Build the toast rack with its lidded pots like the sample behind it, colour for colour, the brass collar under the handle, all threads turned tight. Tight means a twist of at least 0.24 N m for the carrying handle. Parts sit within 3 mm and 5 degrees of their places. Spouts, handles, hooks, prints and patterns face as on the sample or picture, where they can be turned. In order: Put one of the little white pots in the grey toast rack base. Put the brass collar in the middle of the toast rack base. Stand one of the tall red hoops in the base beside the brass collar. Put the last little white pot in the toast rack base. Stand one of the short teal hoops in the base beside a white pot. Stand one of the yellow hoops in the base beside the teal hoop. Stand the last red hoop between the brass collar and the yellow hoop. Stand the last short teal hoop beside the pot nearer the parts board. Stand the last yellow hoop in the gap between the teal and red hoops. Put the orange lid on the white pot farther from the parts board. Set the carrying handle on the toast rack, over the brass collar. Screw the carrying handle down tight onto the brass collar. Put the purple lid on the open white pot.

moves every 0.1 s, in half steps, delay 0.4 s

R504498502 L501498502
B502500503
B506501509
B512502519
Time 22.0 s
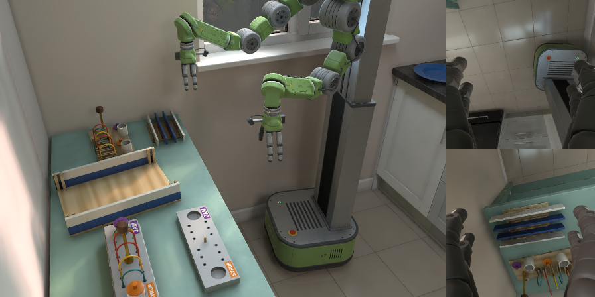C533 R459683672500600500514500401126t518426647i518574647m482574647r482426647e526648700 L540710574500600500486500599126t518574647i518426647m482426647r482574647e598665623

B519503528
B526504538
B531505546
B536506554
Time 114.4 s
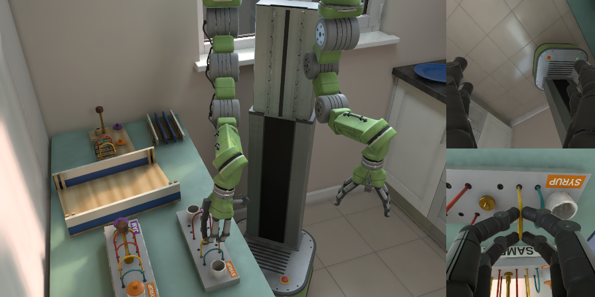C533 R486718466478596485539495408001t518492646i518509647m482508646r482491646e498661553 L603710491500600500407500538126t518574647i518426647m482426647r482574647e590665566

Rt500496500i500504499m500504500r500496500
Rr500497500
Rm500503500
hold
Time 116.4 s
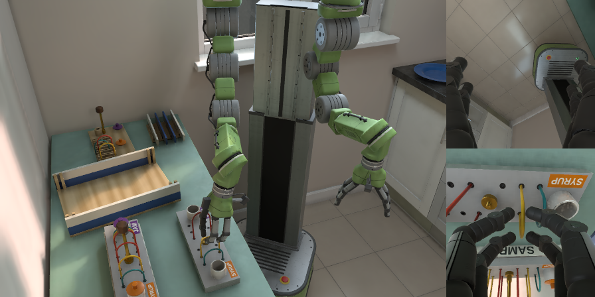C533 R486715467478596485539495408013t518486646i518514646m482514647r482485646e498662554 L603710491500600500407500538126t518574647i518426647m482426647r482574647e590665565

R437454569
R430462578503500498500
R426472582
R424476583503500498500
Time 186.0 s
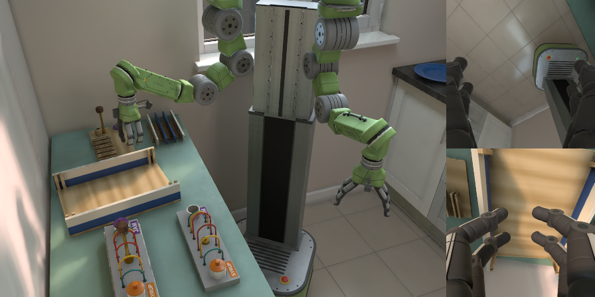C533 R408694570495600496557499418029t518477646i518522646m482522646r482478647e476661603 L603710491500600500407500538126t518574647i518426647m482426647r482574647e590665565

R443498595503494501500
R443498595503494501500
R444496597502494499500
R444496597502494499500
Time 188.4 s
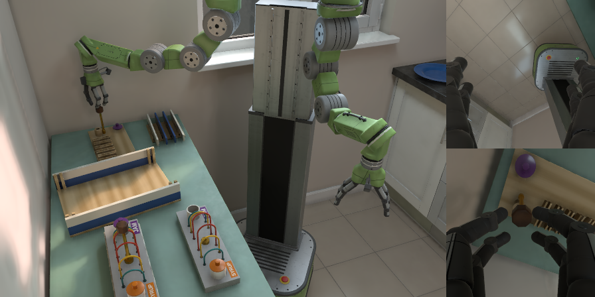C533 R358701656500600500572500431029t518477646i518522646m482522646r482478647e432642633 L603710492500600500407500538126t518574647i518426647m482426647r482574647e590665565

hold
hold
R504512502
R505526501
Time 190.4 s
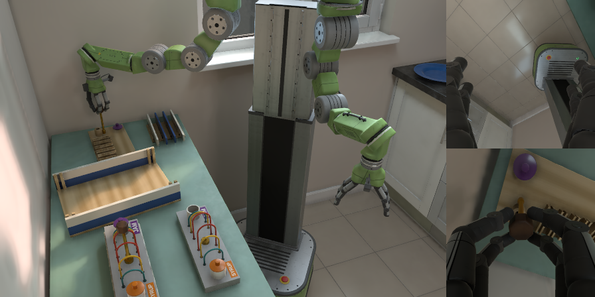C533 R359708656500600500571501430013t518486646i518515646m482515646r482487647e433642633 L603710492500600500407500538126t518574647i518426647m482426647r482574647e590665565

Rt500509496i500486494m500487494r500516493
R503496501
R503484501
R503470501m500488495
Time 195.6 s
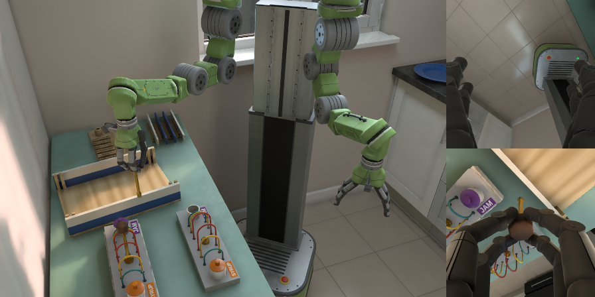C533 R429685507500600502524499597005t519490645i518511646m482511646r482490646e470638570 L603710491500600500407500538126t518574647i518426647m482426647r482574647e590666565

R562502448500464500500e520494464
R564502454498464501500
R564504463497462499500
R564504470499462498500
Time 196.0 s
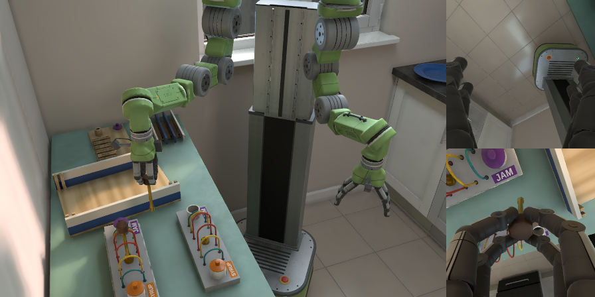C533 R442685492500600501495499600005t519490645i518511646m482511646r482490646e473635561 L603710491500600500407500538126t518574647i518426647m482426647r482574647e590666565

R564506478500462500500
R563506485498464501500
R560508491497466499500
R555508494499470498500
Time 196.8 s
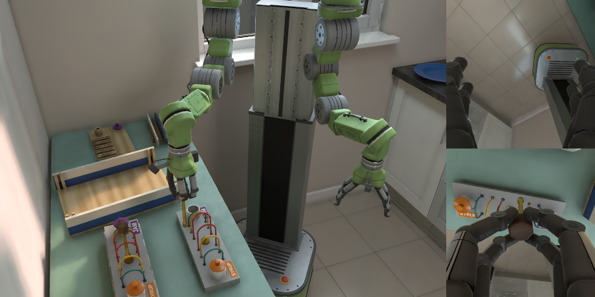C533 R468688479499600500445499583005t519490645i518511646m482511646r482490646e485634554 L603710491500600500407500538126t518574647i518426647m482426647r482574647e590666565

R537532503500480500500
R526536505500486500500
R514524503500492500500
hold
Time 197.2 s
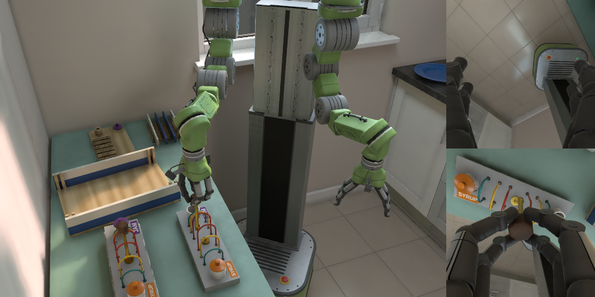C533 R477692479499600500431499572005t519490645i518511646m482511646r482490646e489636555 L603710491500600500407500538126t518574647i518426647m482426647r482574647e590666565

hold
hold
hold
hold
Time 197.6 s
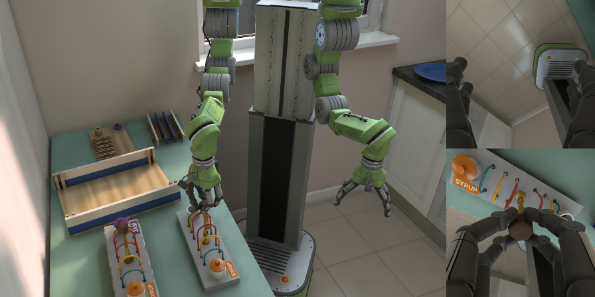C533 R481698479499600501426499567005t519490645i518511646m482511646r482490646e490639555 L603710491500600500407500538126t518574647i518426647m482426647r482574647e590666565

R496498505
hold
hold
hold
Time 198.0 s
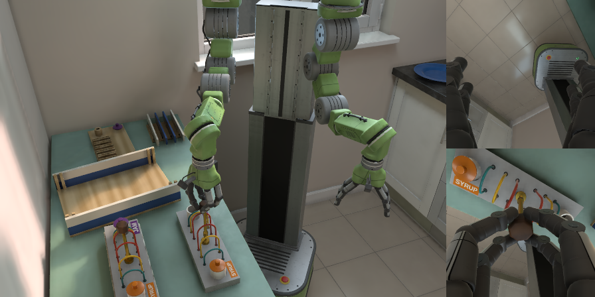C533 R481698479499600501426499567005t519490645i518511646m482511646r482490646e490639555 L603710491500600500407500538126t518574647i518426647m482426647r482574647e590666565

R496500505497500499500
R496502505
R496502505
hold
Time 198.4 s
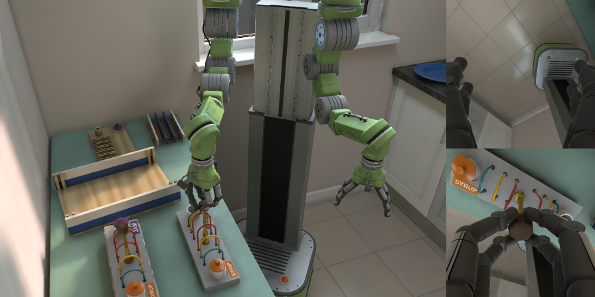C533 R480698479499600500426499567005t519490645i518511646m482511646r482490646e490639556 L603710491500600500407500538126t518574647i518426647m482426647r482574647e590666565

hold
hold
hold
R501500502
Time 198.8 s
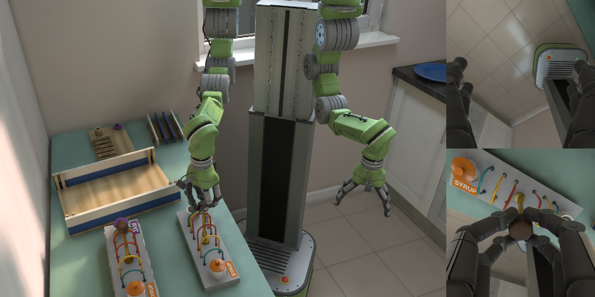C533 R480698479499600499426500567005t519490645i518511646m482511646r482490646e490640556 L603710491500600500407500538126t518574647i518426647m482426647r482574647e590666565

R501504502
R499504503
R499504503
R499506503
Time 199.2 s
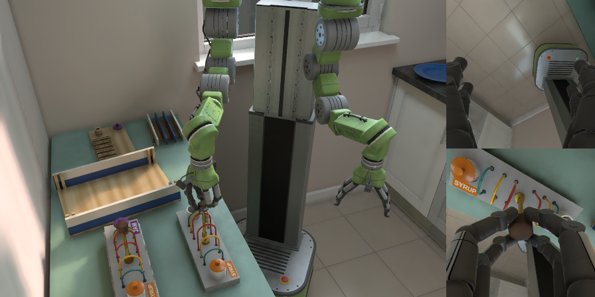C533 R480698479499600499426500567005t519490645i518511646m482511646r482490646e490640556 L603710491500600500407500538126t518574647i518426647m482426647r482574647e590666565

R499504503
hold
hold
R499502503
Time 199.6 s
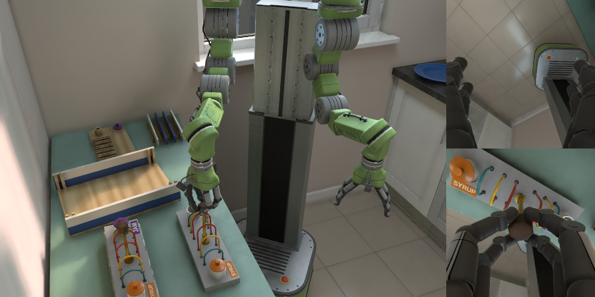C533 R480700479499600499426500567005t519490645i518511646m482511646r482490646e490641556 L603710491500600500407500538126t518574647i518426647m482426647r482574647e590666565

R498506501501506497500
R498504501501546497500
R498500504500588500500
R499500503500606500500
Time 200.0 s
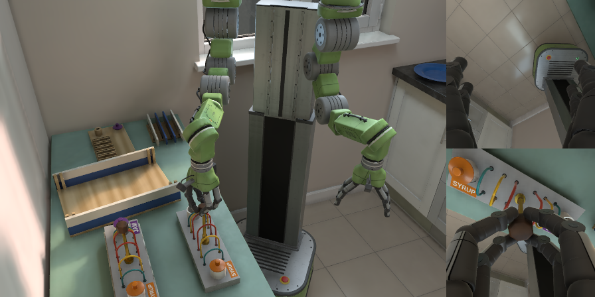C533 R480701479499600499426500567005t519490645i518511646m482511646r482490646e490641556 L603710491500600500407500538126t518574647i518426647m482426647r482574647e590666565

R499500503500610500500
R499500503500612500500
R499500503500610500500
R499500503500610500500
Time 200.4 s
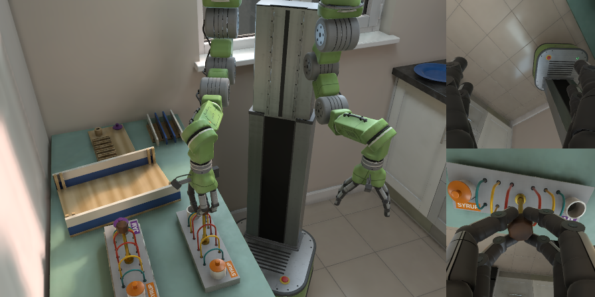C533 R480701479500600500470500595005t519490645i518511645m482511645r482490646e490644556 L603710491500600500407500538126t518574647i518426647m482426647r482574647e590666565

R499500503500612500500
R499500503500612500500
R499500503500610500500e500504496
R499500503500610500500
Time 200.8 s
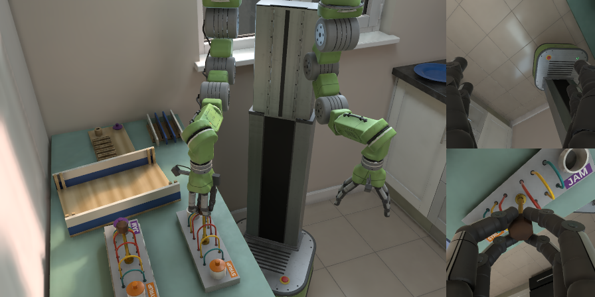C533 R480701479500600500549500587004t519490645i518511645m482511645r482490646e490647555 L603710491500600500407500538126t518574647i518426647m482426647r482574647e590666565

R499500503500612500500
R499500503500612500500
R499500503500612500500
R499500503500612500500
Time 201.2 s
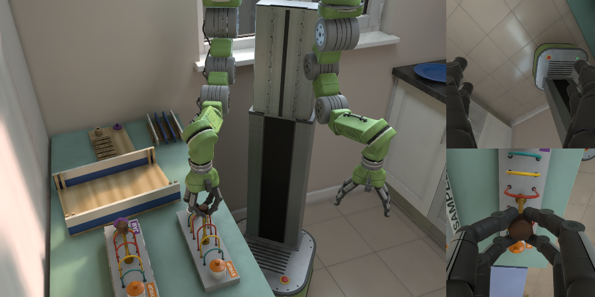C533 R480701479500600500597500523004t519490645i518511645m482511645r482490646e490649555 L603710491500600500407500538126t518574647i518426647m482426647r482574647e590665565

R499500503500610500500
R499500503500610500500
R499500503500610500500
R499500503500612500500
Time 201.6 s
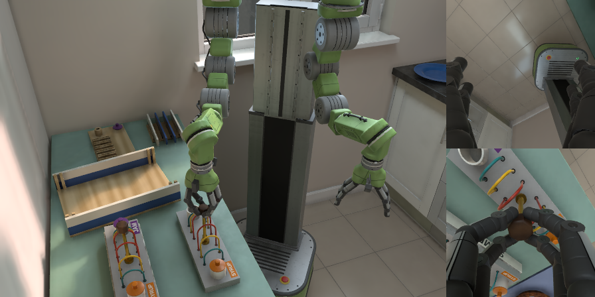C533 R480701479500600500582501443004t519490645i518511645m482511645r482490646e489652554 L603710491500600500407500538126t518574647i518426647m482426647r482574647e590666565

R499500503500612500500
R499500503500610500500
R499500503500610500500
R499500503499612498500
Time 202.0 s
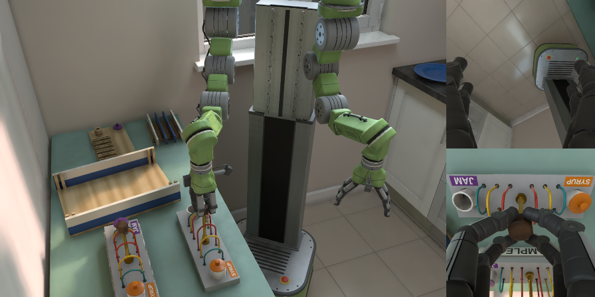C533 R480701479500600501515501401004t519490645i518511645m482511645r482490646e489655553 L603710491500600500407500538126t518574647i518426647m482426647r482574647e590666565

R499500503500604500500t499507497m500487494
R499500503500564500500t499503499i500493497m500492497r500509496
R499500503500524500500t499495500i500502499m500502499r500498499
Rt499490502i500509501m500509501r500491501
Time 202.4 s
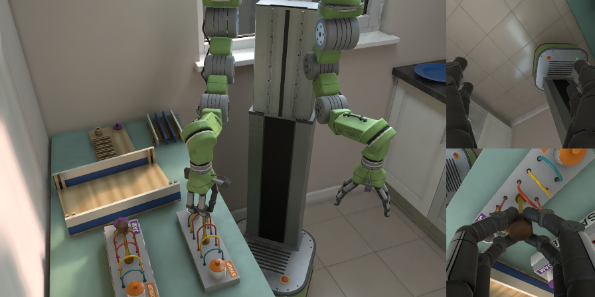C533 R480701479501600500437501422004t519490645i518511645m482511645r482490646e489657553 L603710491500600500407500538126t518574647i518426647m482426647r482574647e590666565

Rt499490502i500510502m500510502r500490501
Ri500509502m500509502r500490501
Rt500498500i500504500m500503500r500496500
R499498503i500501500
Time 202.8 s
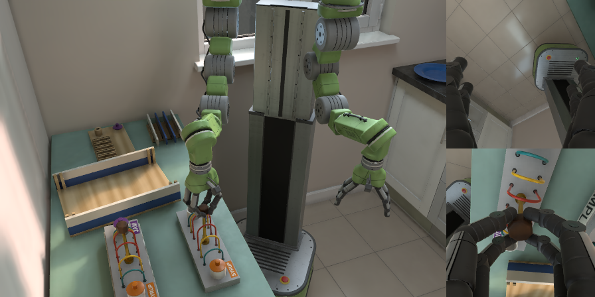C533 R480702479501600501417501444012t519485645i518513645m482513645r482487646e489657553 L603710491500600500407500538126t518574647i518426647m482426647r482574647e590666565

R499498503498492501500i500499500r500501500
R499498503498456501500
R499498503500418500500
R499498503500398500500
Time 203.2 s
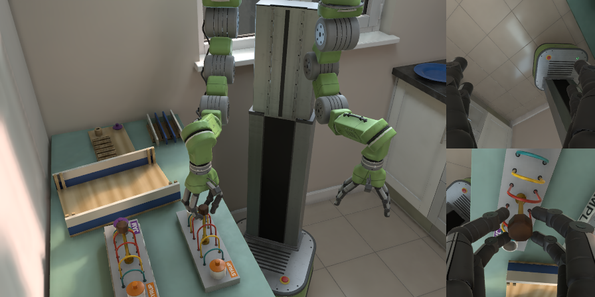C533 R480702479501600501418501443026t518479647i518521647m482521646r482479646e489658553 L603710491500600500407500538126t518574647i518426647m482426647r482574647e590666565

R499498503500394500500
R499498503500394500500
R499498503500396500500
R499498503500394500500
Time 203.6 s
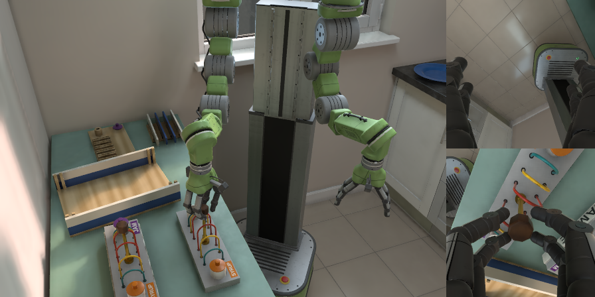C533 R480702479500600500456500410025t518479646i518520647m482520646r482480646e489657553 L603710491500600500407500538126t518574647i518426647m482426647r482574647e590666565

R499498503500394500500
R499498503500394500500
R499498503502394499500
R499498503500394500500
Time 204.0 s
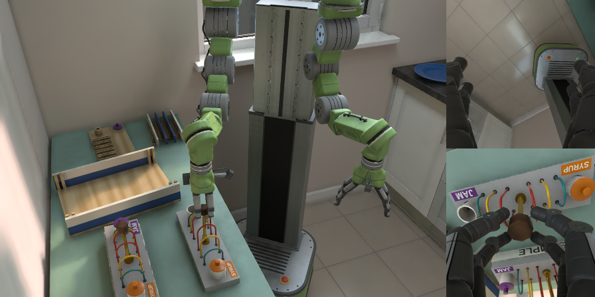C533 R480702479500600500532500405025t518479646i518520647m482520646r482480646e489655554 L603710491500600500407500538126t518574647i518426647m482426647r482574647e590666565

R499498503500394500500
R500498504500394500500
R499496503500394500500
R499498503500394500500
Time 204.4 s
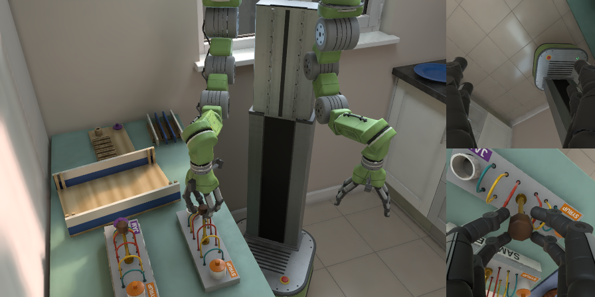C533 R480701479500600501590501456025t518479646i518520647m482520646r482480646e489653554 L603710491500600500407500538126t518574647i518426647m482426647r482574647e590666565

R499498503500396500500
R499498503500396500500
R499498503499394498500
R499498505500394500500
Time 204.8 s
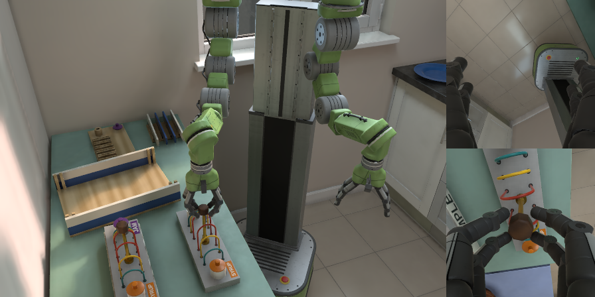C533 R480701479499600500595501532025t518479646i518520647m482520646r482480646e490651554 L603710491500600500407500538126t518574647i518426647m482426647r482574647e590666565

R498498504500394500500
R499498503500394500500
R499498503500394500500
R499498503499394498500
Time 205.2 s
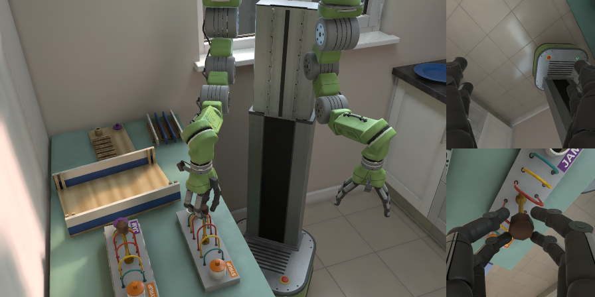C533 R480701479499600500544500590025t518479646i518520647m482520646r482480646e490648555 L603710491500600500407500538126t518574647i518426647m482426647r482574647e590666565

R499498503499394498500
R499498503500394500500
R499498503500394500500
R499496503500396500500
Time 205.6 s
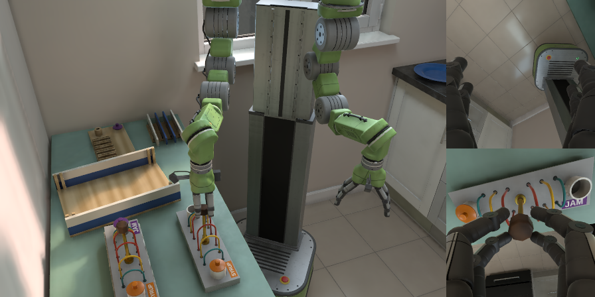C533 R480701479500600500468500595025t518479646i518520647m482520646r482480646e489645555 L603710491500600500407500538126t518574647i518426647m482426647r482574647e590666565

R499498503499394498500e500474500 Le501502497
R499498503499394498500
R499498503498394501500
R499498503498394501500e499500498
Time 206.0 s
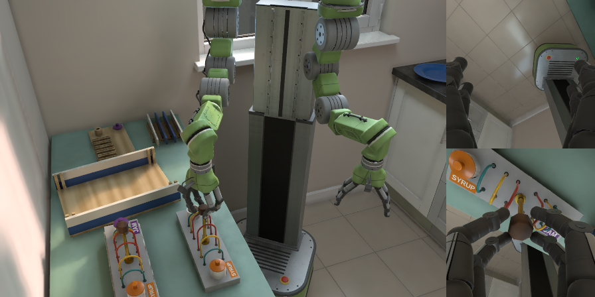C533 R480701479500600500410500545025t518479646i518520647m482520646r482480646e489642555 L603710491500600500407500538126t518574647i518426647m482426647r482574647e590666565

R499498503500402500500e499508498 Le500492500
R498498504500438500500
hold
hold
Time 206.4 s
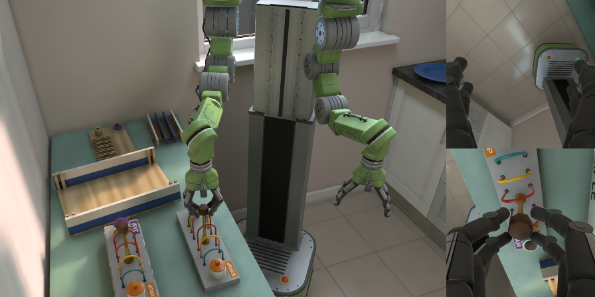C533 R480701479500600500405500468025t518479646i518520647m482520646r482480646e490638556 L603710491500600500407500538126t518574647i518426647m482426647r482574647e590666565

Rt500503500i500497500m500498500r500503500
Rt500505500i500495500m500496500r500505500
Ri500495500
Rt500505500i500495500m500496500r500505500
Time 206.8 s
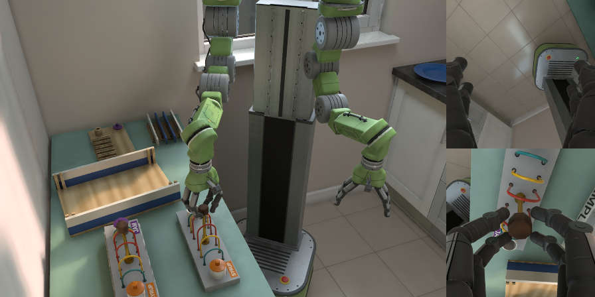C533 R480701479500600500418500443025t518479646i518520647m482520646r482480646e489639556 L603710491500600500407500538126t518574647i518426647m482426647r482574647e590665566

Rt500505500i500495500m500496500r500505500
Rt500505500i500495500m500496500r500505500
Rt500499500i500499500m500496501r500505500
Rm500496500r500500499
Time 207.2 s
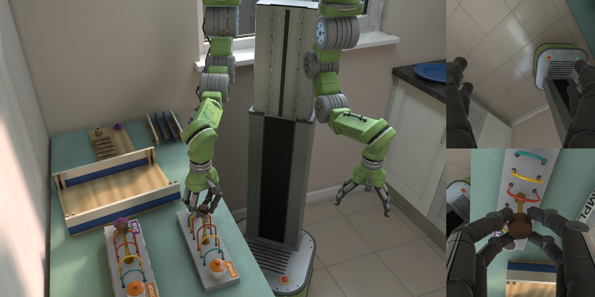C533 R480701479500600500418500443014t518485647i518515647m482516646r482485647e489639556 L603710491500600500407500538126t518574647i518426647m482426647r482574647e590665566

Rt500505499i500494498m500497499r500505498
R499500503t500510497i500488496m500493497r500510496
Rt500511496i500486494m500491495r500513495
Rm500490495
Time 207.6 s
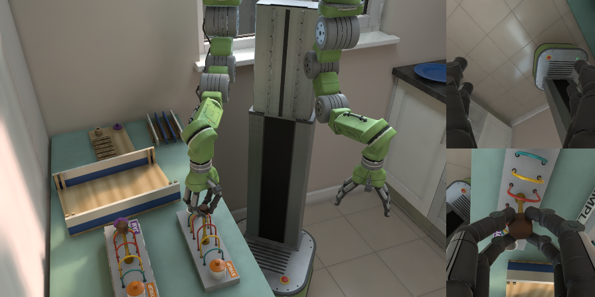C533 R480701479500600500417500444012t518486647i518514647m482513647r482487647e489639556 L603710491500600500407500538126t518574647i518426647m482426647r482574647e590665566

Rr500512495
Ri500488495
hold
R499498503500506500500
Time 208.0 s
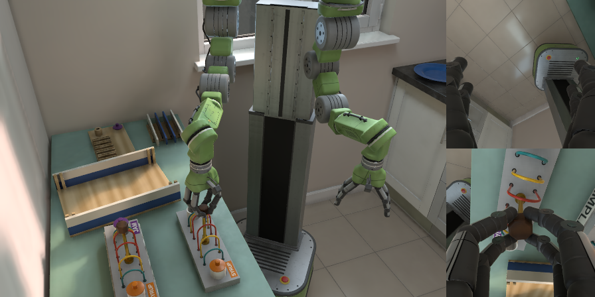C533 R480701479500600500417500444006t519489646i518511647m482511646r482489646e489639556 L603710491500600500407500538126t518574647i518426647m482426647r482574647e590665565

R499498503500542500500e498496497 Le501502497
R499498503500582500500
R499498503500602500500
R499498503500606500500t499509496i500486494m500489495r500513494
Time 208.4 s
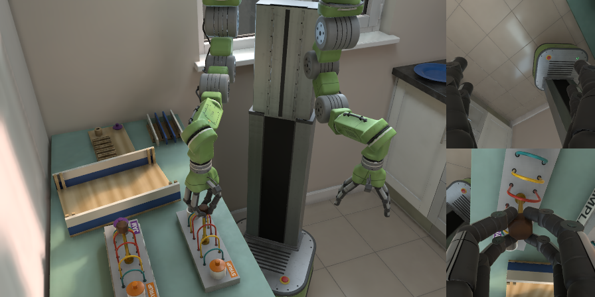C533 R480701479500600500417500445006t519489646i518511646m482511646r482489646e489639556 L603710491500600500407500538126t518574647i518426647m482426647r482574647e590665566

R499498503500606500500t499510495i500484493m500487494r500515493
R499498503500606500500t499511495m500486494r500516493
R499498503500604500500
R499498503500604500500i500484493
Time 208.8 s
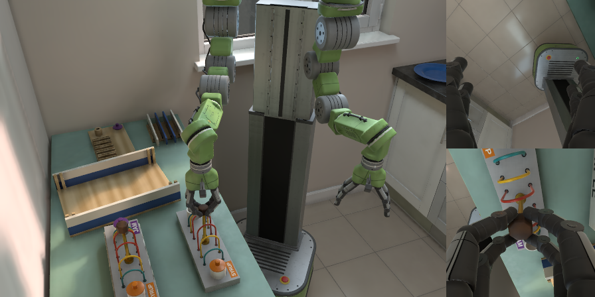C533 R480701479500600500400500510006t519489646i518511646m482511646r482489646e489641556 L603710491500600500407500538126t518574647i518426647m482426647r482574647e590665565

R499498503500606500500
R499498503500606500500
R499498503502606499500
R499498503502606499500
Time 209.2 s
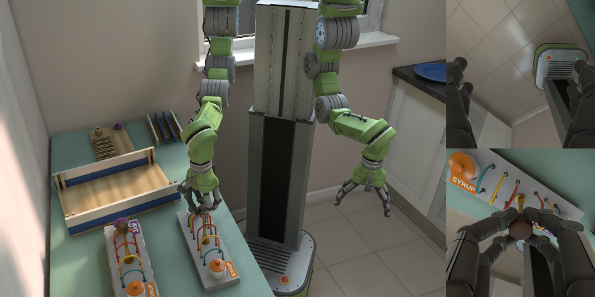C533 R480701479500600500436500577005t519490646i518511646m482511645r482490646e489645555 L603710491500600500407500538126t518574647i518426647m482426647r482574647e590665565

R499498503500606500500
R499498503500604500500
R499498503500604500500
R499498503500606500500
